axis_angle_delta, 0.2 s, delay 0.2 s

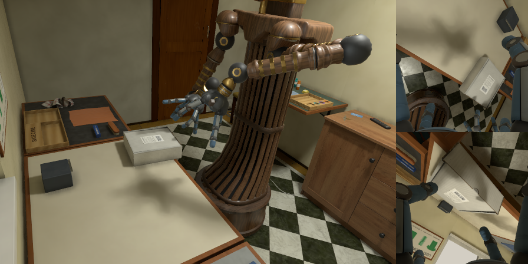R 528 23 921, 73 1 -68, 3 100 5, 128, tips 0 -76 179, 146 0 157, 0 71 179, -146 0 158. L 623 358 1061, 48 -20 -85, 87 -4 50, 195, tips 0 110 179, 146 0 158, 0 -110 179, -146 0 158. Base. Camera 1173 1208 1568, -49 -74 -47, -86 51 9

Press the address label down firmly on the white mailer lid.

right position: -0.3 1.7 -6.0; rotation: -0.34 -0.89 -0.30 7.2; gripper: 12.0; thumb: 0.0 0.5 0.0; index: 0.0 -0.1 0.0; middle: 0.0 -0.2 0.0; ring: 0.0 0.0 -0.1
left position: 0.0 0.0 0.0; thumb: 0.0 0.1 0.0; index: 0.0 0.0 0.0; middle: 0.0 0.0 0.0; ring: 0.0 0.0 0.0
base: 0.0 0.0 0.0
